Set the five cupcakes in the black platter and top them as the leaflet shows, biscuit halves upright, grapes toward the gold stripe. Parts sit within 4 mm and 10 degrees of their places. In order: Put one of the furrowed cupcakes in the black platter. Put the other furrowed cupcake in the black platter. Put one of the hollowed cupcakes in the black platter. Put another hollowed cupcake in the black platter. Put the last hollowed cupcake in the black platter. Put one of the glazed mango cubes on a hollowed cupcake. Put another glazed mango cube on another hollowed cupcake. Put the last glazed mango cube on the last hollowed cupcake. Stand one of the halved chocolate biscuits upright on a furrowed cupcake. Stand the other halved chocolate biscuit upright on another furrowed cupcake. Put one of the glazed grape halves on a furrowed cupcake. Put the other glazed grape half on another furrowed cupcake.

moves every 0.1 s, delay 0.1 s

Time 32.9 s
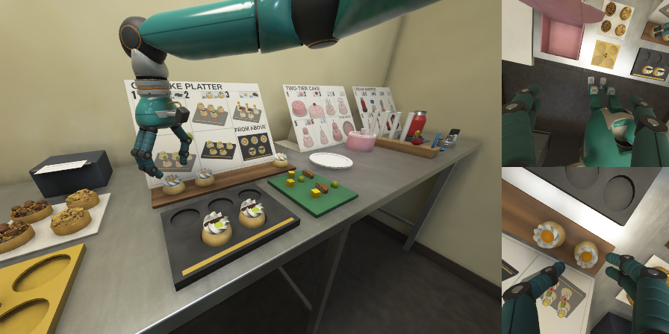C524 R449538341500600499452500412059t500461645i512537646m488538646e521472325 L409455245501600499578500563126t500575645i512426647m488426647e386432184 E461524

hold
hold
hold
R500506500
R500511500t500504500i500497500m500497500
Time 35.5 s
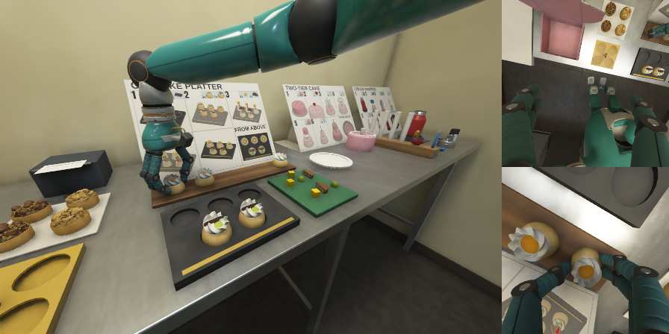C524 R449550340500600500452500412039t500472645i512528646m488528646e520478325 L409455245501600499578500563126t500575645i512426647m488426647e386431184 E461524

R501478498
R507473488500504501500
R514475478500508500500
R520481469500510500500e523485508
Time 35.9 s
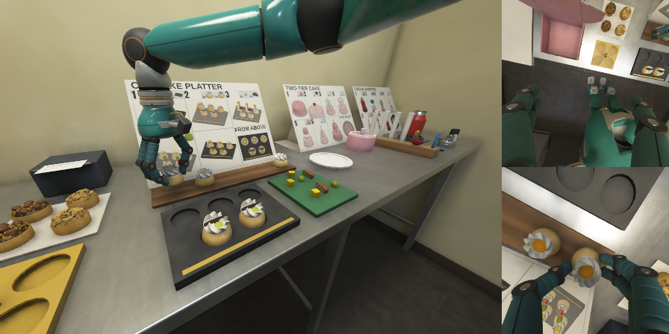C524 R453539334499600500445500416038t500472645i512527646m488527646e526473327 L409455245501600499578500563126t500575645i512426647m488426647e386432184 E461524

R523489464500511500500e523488507
R524496463500511500500t500505499i500496500m500495500
R522502466499510499500
R517506472499508499500
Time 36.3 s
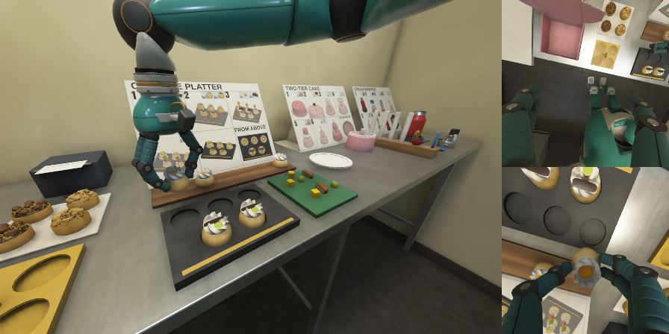C524 R461537320499600501434500425038t500472645i512527646m488527647e535470330 L409455245501600499578500563126t500575645i512426647m488426647e386432184 E461524

R513509479499506500500
R507506489t500506499i500495499m500495499
hold
hold
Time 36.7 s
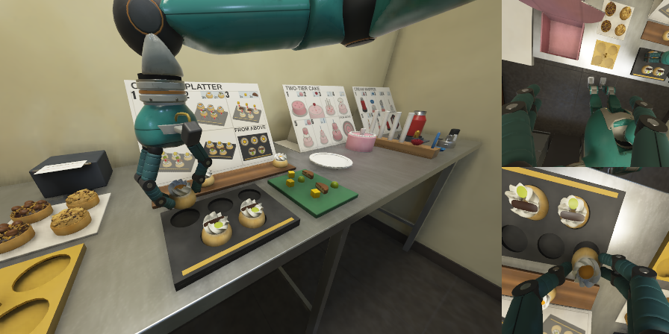C524 R465540314499600501430500428037t500473645i512526647m488526647e537471330 L409455245501600499578500563126t500575645i512426647m488426647e386432184 E461524

hold
hold
R500507499500500499500
R500514499
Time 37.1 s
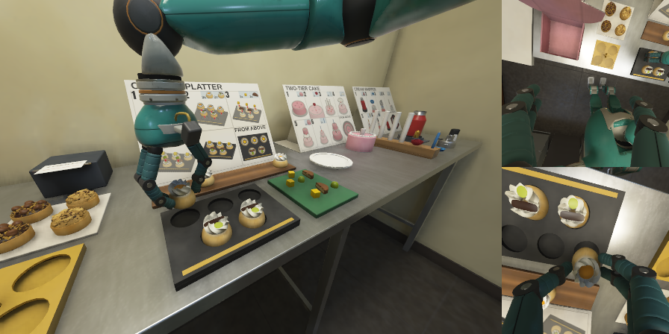C524 R465541314500600500430500428036t500473645i512526647m488526647e537471330 L409455245501600499578500563126t500575645i512426647m488426647e386432184 E461524

R500518499499500499500
R500518499
R500516499
R500511500
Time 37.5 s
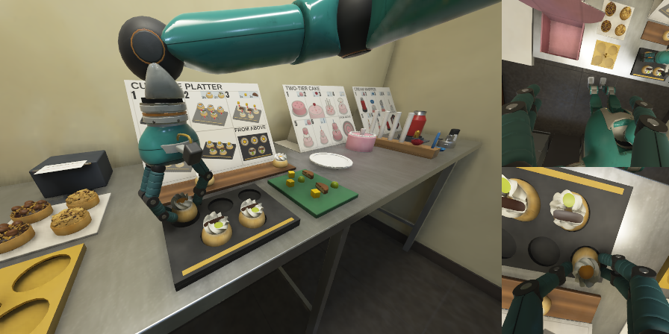C524 R465548314501600500430500428036t500473645i512526647m488526647e536476329 L409455245501600499578500563126t500575645i512426647m488426647e386432184 E461524

R500505500
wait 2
Ri500496499
Rt500502500i500499500m500499500
Rt500499500i500501500m500501500
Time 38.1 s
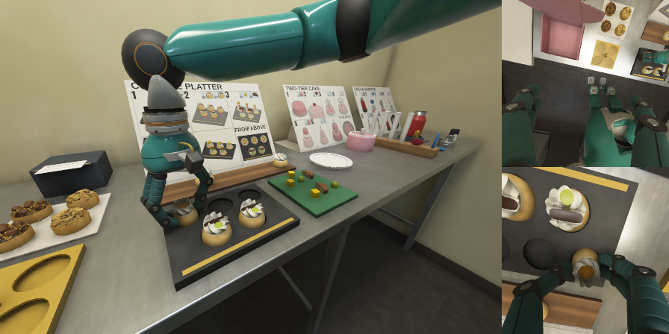C524 R465550314501600500430500428036t500473645i512526646m488526647e536476329 L409455245501600499578500563126t500575645i512426647m488426647e386432184 E461524

Rt500498500i500502500m500502500
Rt500497500i500504500m500504500
Rt500496500i500505500m500505500
Rt500494500i500506500m500506500
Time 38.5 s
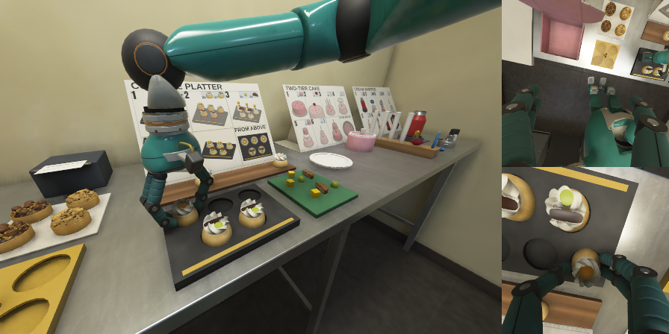C524 R465550314501600500430500428042t500470646i512529647m488529647e536477329 L409455245501600499578500563126t500575645i512426647m488426647e386432184 E461524

hold
Ri500503500
Rt500498500
hold
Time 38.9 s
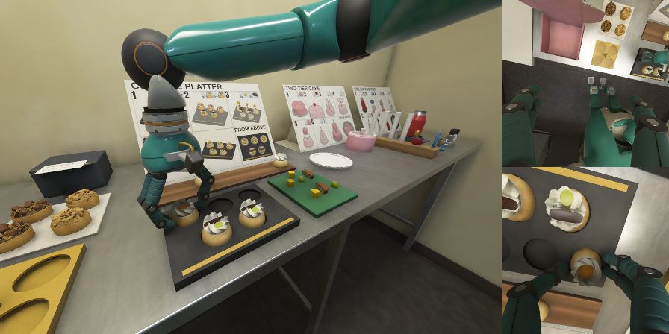C524 R465550314501600500430500428052t500465646i512534647m488534647e536476329 L409455245501600499578500563126t500575645i512426647m488426647e386432184 E461524

hold
R500488500t500496500i500504500m500504500
R500476502500501500500e502484502
R500468510500504500500
R501470519500509500500
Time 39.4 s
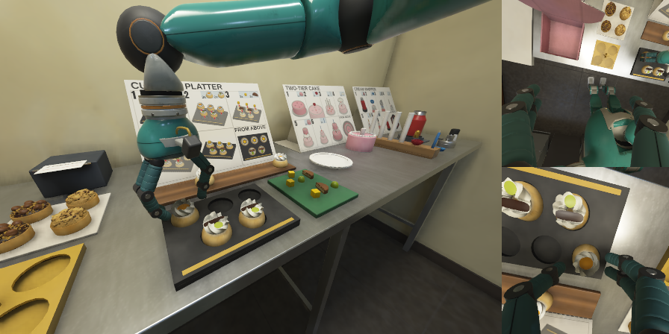C524 R465541316500600500428500430059t500461646i512537647m488537647e537471330 L409455245501600499578500563126t500575645i512426647m488426647e386432184 E461524

R500477530500513500500
R500488537500515500500
R500495539500516500500
R501499539501517500500
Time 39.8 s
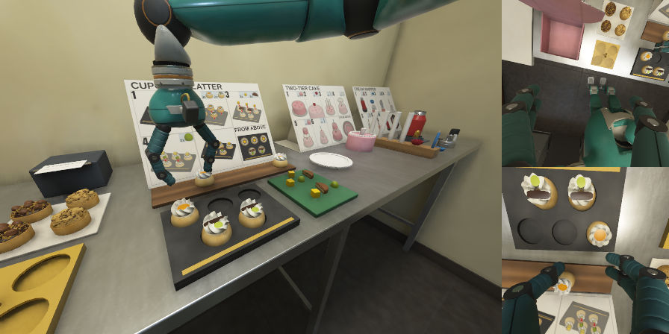C524 R465534330500600499415500447060t500461646i512538647m488537647e539468330 L409455245501600499578500563126t500575645i512426647m488426647e386432184 E461524

R501502539501517500500
R501505538501516500500
R500509533501513500500
R500510526500510500500
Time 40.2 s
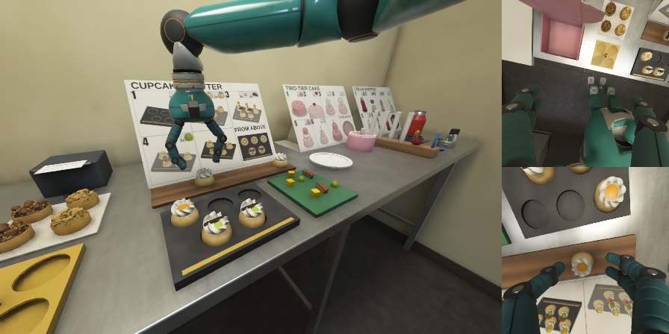C524 R466536346500600500405500468060t500461646i512538647m488537647e538470330 L409455245501600499578500563126t500575645i512426647m488426647e386431184 E461524

R500507514
hold
R500500500
R500500500501500500500
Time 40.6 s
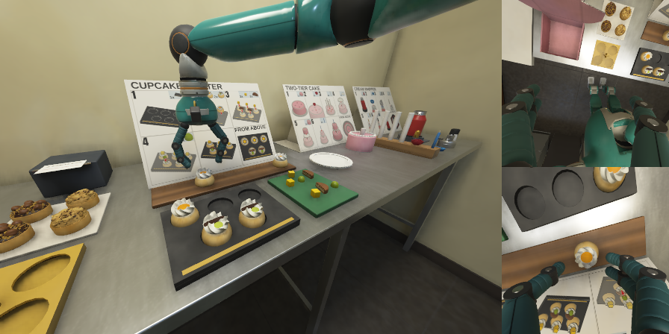C524 R466538350500600500404500472060t500461646i512538647m488537647e537471330 L409455245501600499578500563126t500575645i512426647m488426647e386431184 E461524

hold
hold
R500505500t500501500m500499500e500499500
R500511500t500504500i500497500m500497500e499502500
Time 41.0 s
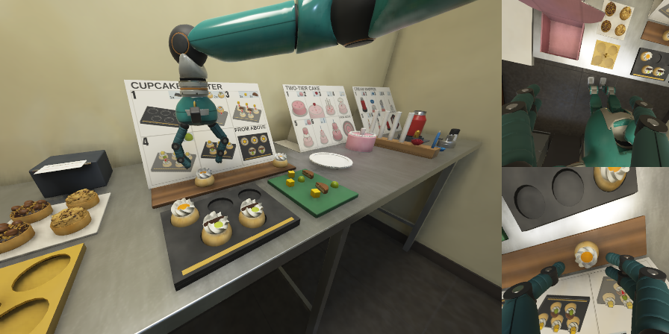C524 R466539350500600500404500472060t500461646i512538647m488537647e537471330 L409455245501600499578500563126t500575645i512426647m488426647e386431184 E461524

R500516500t500502500i500498500m500498500e499507499
R499519500500501501500t500503500i500497500m500497500e499509499
R499517500t500500499i500499500m500500499
R500516500t500499500m500500499
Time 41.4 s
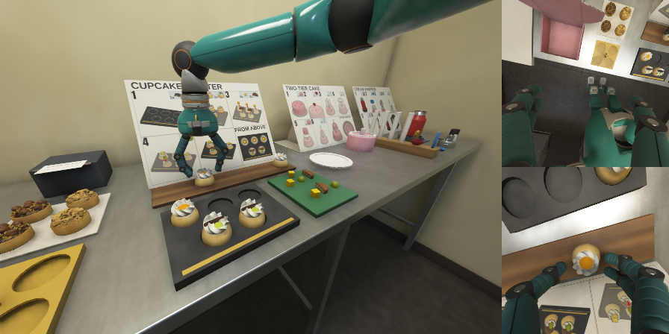C524 R466546350499600500404500473054t500464645i512535647m488535647e536474330 L409455245501600499578500563126t500575645i512426647m488426647e386432184 E461524

R500512500t500499500m500501500
R500508500
R500504500
hold
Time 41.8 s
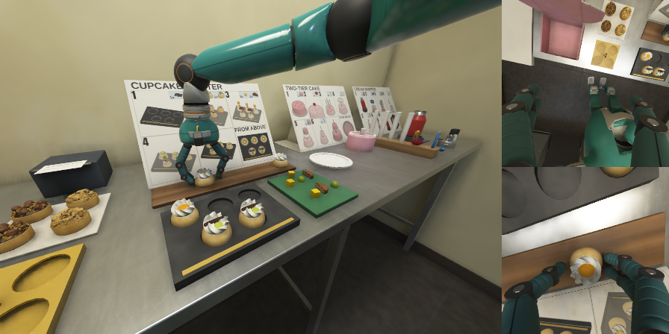C524 R466550350499600500404500473056t500463645i512535647m488536647e536476329 L409455245501600499578500563126t500575645i512426647m488426647e386432184 E461524

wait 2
Rt500508500i500492500m500492500
Rt500512500i500488500m500488500
Rt500512500i500488500m500488500
Rt500502500i500498500m500499500
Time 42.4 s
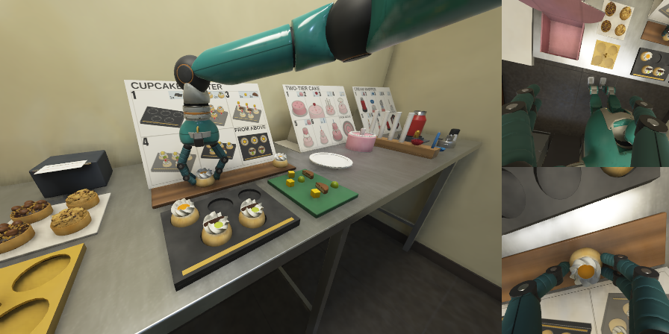C524 R466550350499600500404500473041t500470646i512528647m488528647e536476329 L409455245501600499578500563126t500575645i512426647m488426647e386432184 E461524

Rt500504499i500497499m500498499
Rt500505498i500497498
Rt500508498i500493498m500494499
hold
hold
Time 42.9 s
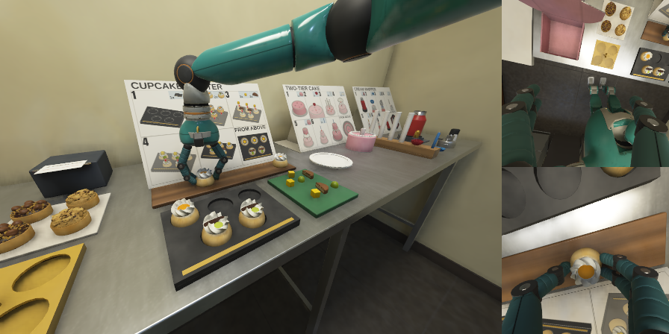C524 R466550350499600500404500473039t500471645i512528646m488528647e536476329 L409455245501600499578500563126t500575645i512426647m488426647e386432184 E461524

R501488500
R503476498499499500500
R514470492500495500500
R527473485500492499500
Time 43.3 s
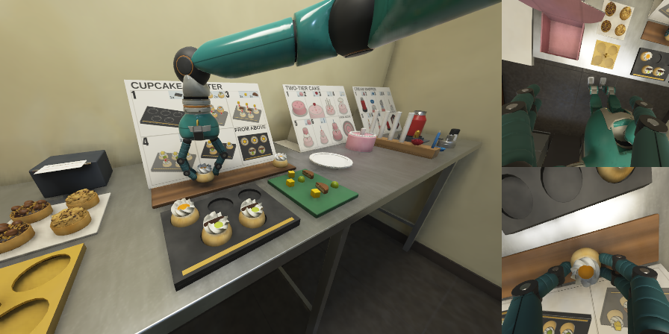C524 R467543349499600500404499472038t500472645i512527646m488527647e540472330 L409455245501600499578500563126t500575645i512426647m488426647e386431184 E461524

R537481480500491499500
R541490477499490500500
R543498476499489500500e543489499
R540502478499490499500
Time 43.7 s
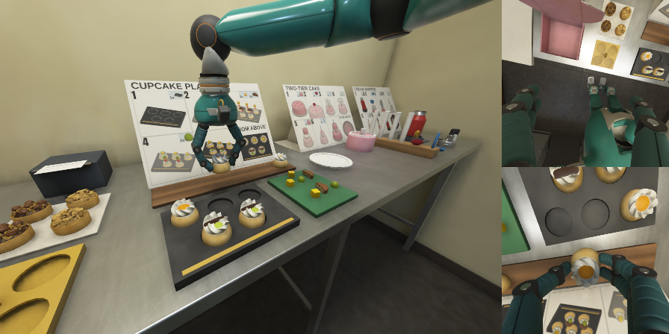C524 R482536340499600500409500458037t500472645i512526646m488526647e558466331 L409455245501600499578500563126t500575645i512426647m488426647e386432184 E461524

R533507482499493499500
R523509487499495500500
R512506493499497500500
R504502497
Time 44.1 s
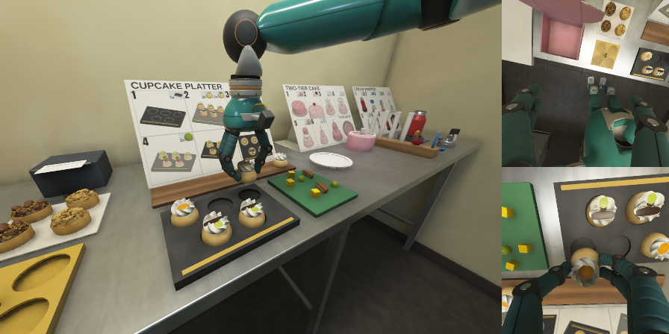C524 R495539332500600500414500449037t500473645i512526646m488526647e568465329 L409455245501600499578500563126t500575645i512426647m488426647e386431184 E461524

hold
hold
hold
R500507501
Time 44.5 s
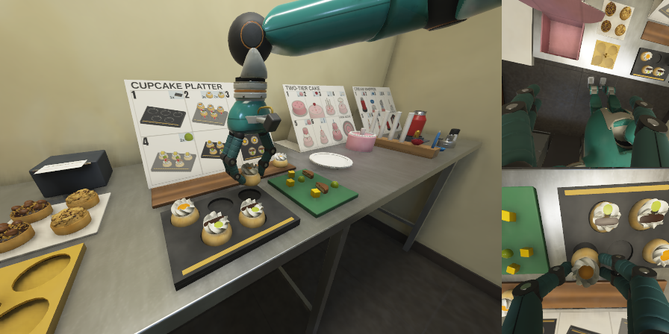C524 R495539332500600499414500449036t500473645i512526646m488526647e568465329 L409455245501600499578500563126t500575645i512426647m488426647e386431184 E461524

R500515501
R501520500
R501519500501500500500
R500516500
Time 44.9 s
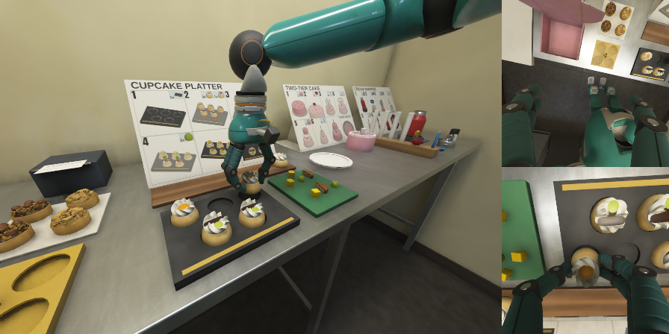C524 R496547332500600500414500449036t500473645i512526646m488526647e567469329 L409455245501600499578500563126t500575645i512426647m488426647e386431184 E461524

R500511500
R500505500
hold
hold
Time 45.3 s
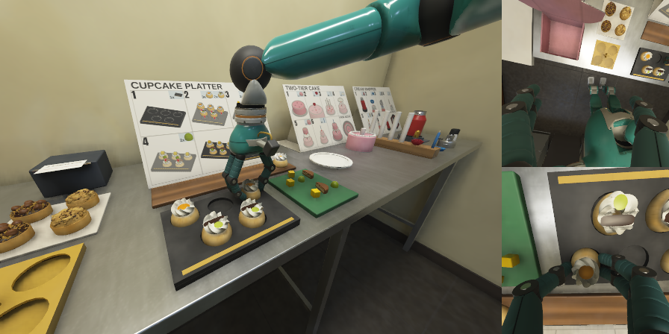C524 R496550332500600500414500449036t500473645i512526646m488526647e567471330 L409455245501600499578500563126t500575645i512426647m488426647e386431184 E461524

Rt500504499i500497500
Rt500502500i500499500m500499500
Rt500499500i500501500m500501500
Rt500498500i500502500m500502500
Rt500497500i500504500m500504500
Rt500496500i500505500m500505500
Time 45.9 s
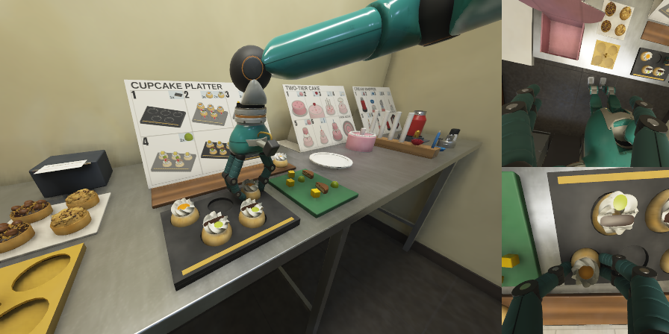C524 R496550332500600500414500449041t500471645i512528647m488528647e567471330 L409455245501600499578500563126t500575645i512426647m488426647e386431184 E461524

Rt500494500i500506500m500506500
hold
hold
hold
